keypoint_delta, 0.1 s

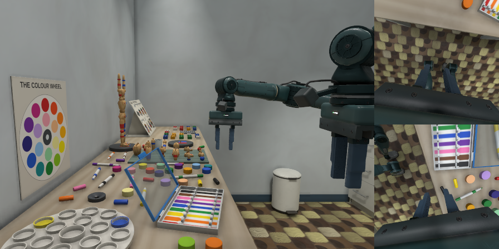R 129 184 831, -3 99 -14, -100 -2 4, 34. L 268 137 399, 1 100 0, 6 0 100, 34. Base. Camera 331, 0 13 99, 100 -1 0

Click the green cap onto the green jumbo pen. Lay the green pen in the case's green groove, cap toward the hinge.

R477502517497499488498501500 L499535483480500496522500502 B500500500
